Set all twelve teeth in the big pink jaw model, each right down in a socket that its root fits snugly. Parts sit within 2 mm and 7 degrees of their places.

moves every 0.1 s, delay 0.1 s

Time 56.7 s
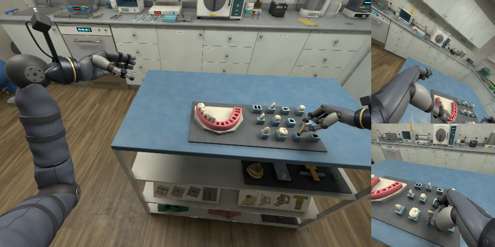C546 R609606356444583506510500600004t515533624i516559626m507544566r490541559l478540553e638552252 L461556366592535517520495402096t515512623i521394624m504394625r487393622l472396602e418609294

R475472503500501500500
R463480504500503500500t501510497m500501498r500501498l500501499e498490504
R453489506501503500500m500501498l500501499e497488509
R448495507502503500500e496491514
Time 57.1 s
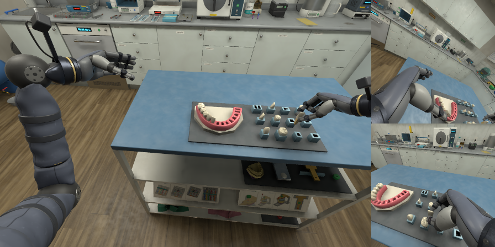C546 R595594358445583508513499599004t515533624i516559626m507545563r490542556l478542551e637547253 L461556366592535517520495402096t515512623i521394624m504394625r487393622l472396602e418609294

R445499507501504500500r499501499e494492519
R445500507501504500500e492490523
R446499507501504500500
R446499507501504500500
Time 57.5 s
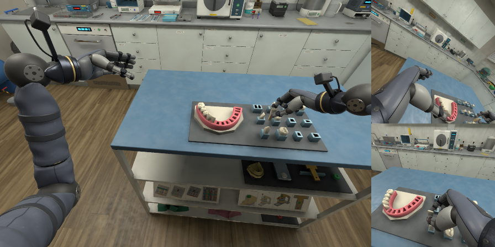C546 R571594361446583512518497598004t515533624i516559626m507545562r490543556l478542551e634543263 L461556366592535517520495402096t515512623i521394624m504394625r487393622l472396602e418609294

R446500507501504500500
R446500507502504500500
R446500507502504500500
R449500506501504500500e476501536
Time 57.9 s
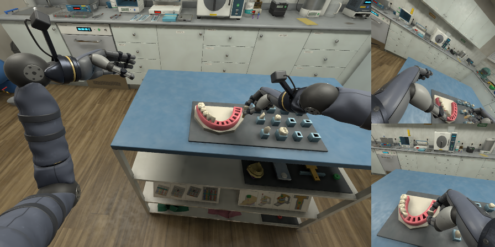C546 R548594364447583517523495597004t515533624i516559626m507545562r490543556l478542551e626543277 L461556366592535517520495402096t515512623i521394624m504394625r487393622l472396602e418609294

R457500505501503500500e478500530
R467500504501503500500e482502523
R480500503e487501515
R490500502
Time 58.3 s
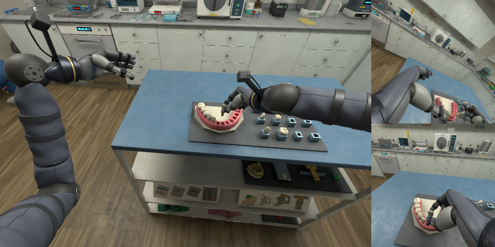C546 R534594366448583520527494596004t515533624i516559626m507545562r490543556l478542551e620543286 L461556366592535517520495402096t515512623i521394624m504394625r487393622l472396602e418609294

R497503500
R500503500
R501503499
hold
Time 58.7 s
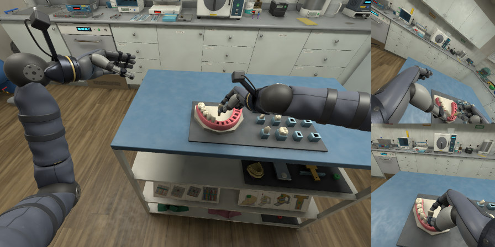C546 R533595366448583520527494596004t515533624i516559626m507545562r490543556l478542551e618544288 L461555366592535517520495402096t515512623i521394624m504394625r487393622l472396602e418609294

R500500500
hold
R500500500
R500504499
R500509499
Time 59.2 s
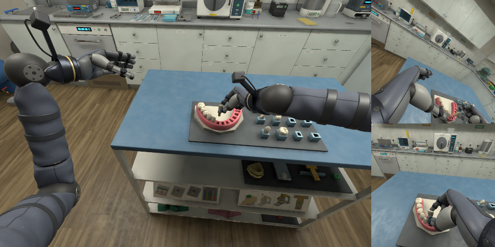C546 R533595366448583520527494596004t515533624i516559626m507545562r490543556l478542551e618544288 L461556366592535517520495402096t515512623i521394624m504394625r487393622l472396602e418609294

R500514500
R500517500
R500517500
R500515500
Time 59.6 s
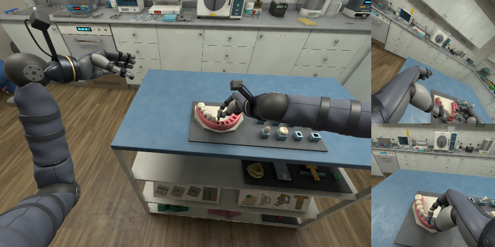C546 R533602366448583520527494596004t515533624i516559626m507545562r490543556l478542551e617548289 L461556366592535517520495402096t515512623i521394624m504394625r487393622l472396602e418609294

R500514500
R500514500
R500513500e499506501
R500512500t501507498i500493498e499505501
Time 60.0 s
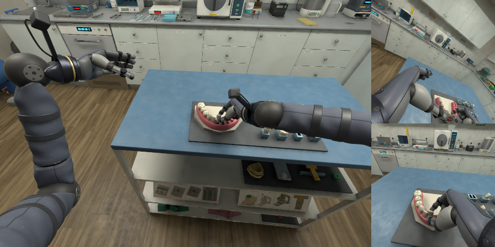C546 R533608366448583520527494596004t515533624i516559626m507545562r490543556l478542551e617552289 L461556366592535517520495402096t515512623i521394624m504394625r487393622l472396602e418609294

R500509500t500502499i500498499e499503501
R500506499t500499500i500501500
R500503500t500498500i500502500
Rt500497500i500503500
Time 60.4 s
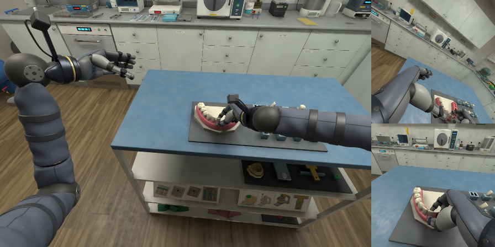C546 R533611366448583520527494596006t515532624i516561626m507545562r490543556l478542551e617553290 L461556366592535517520495402096t515512623i521394624m504394625r487393622l472396602e418609294

R500500500t500496500i500504500
Rt500494500i500506500m500499505r500500503l501498503
Rt500497501m500499504r500499504l500499503
Ri499503500m500499508r500498507l500499504
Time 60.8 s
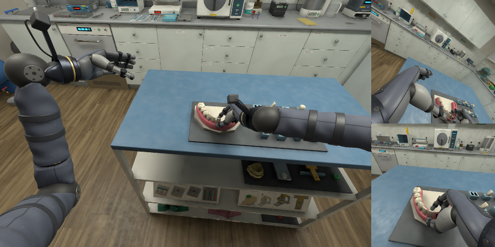C546 R533612366448583520527494596014t515526624i516567626m507544566r490542558l478541553e617553290 L461556366592535517520495402096t515512623i521394624m504394625r487393622l472396602e418609294

R500499500m500500505r500499504l500499502
R500494500r500500504l501498504
R500486500m499500502r500500502
R500477499m499500502r500500502l501499503
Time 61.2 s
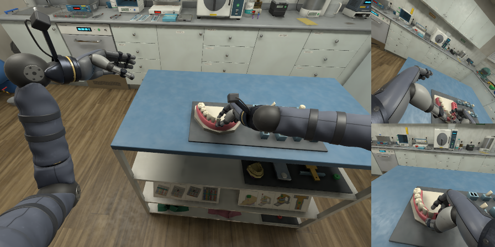C546 R533609366448583520527494596015t515526625i515568626m507544571r490541564l478539557e617552289 L461556366592535517520495402096t515512623i521394624m504394625r487393622l472396602e418609294

R501471500m500500502r500500502
R503473501500497498500m500500502r500500502l500500502e502480497
R505480502499494496500m500500502e500478498
R509489503498490494500r500499501
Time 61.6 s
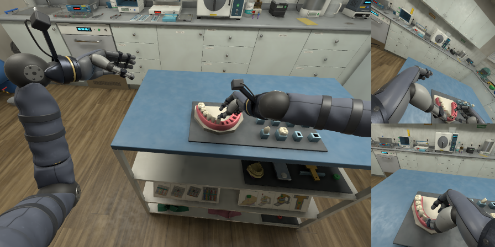C546 R534599367449584518524494597015t515526625i515568626m506544573r490541566l478539559e618546288 L461556366592535517520495402096t515512623i521394624m504394625r487393622l472396602e418609294

R512496504497487492500
R514498505498485490500
R514498505499484490500
R514498505500483490500
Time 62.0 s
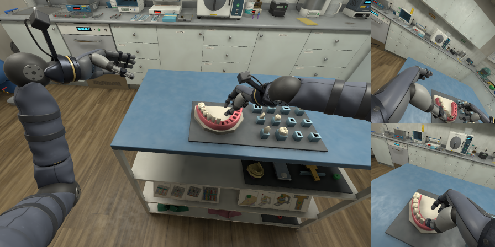C546 R540597368458591505502495600015t515526625i515568626m506544574r490540566l478539560e617537287 L461555366592535517520495402096t515512623i521394624m504394625r487393622l472396602e418609294

R514499504500483489500
R515500504500483489500
R515500504501483489500
R514499504502483490500
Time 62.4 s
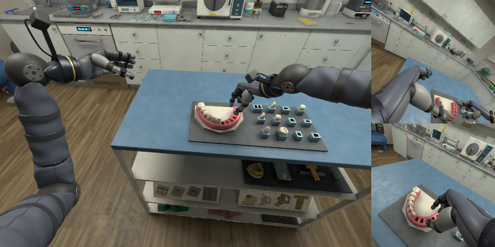C546 R547597370473596497476496597015t515526625i515568626m506544574r490540566l478539560e617535287 L461555366592535517520495402096t515512623i521394624m504394625r487393622l472396602e418609294

R514499504502483490500
R514500503503483490500e500503501
R514500503504483491500e500502501
R514499503504483491500
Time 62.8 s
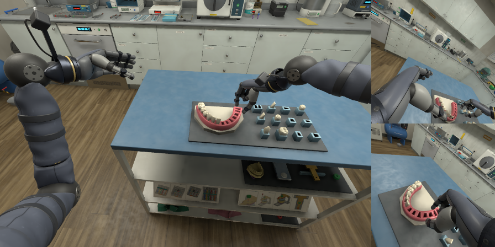C546 R553597371487599496453497588015t515526625i515568626m506544574r490540566l478539560e617537288 L461556366592535517520495402096t515512623i521394624m504394625r487393622l472396602e418609294

R515500503505483491500
R515500503505483492500
R515500503506483492500
R515500503506483492500
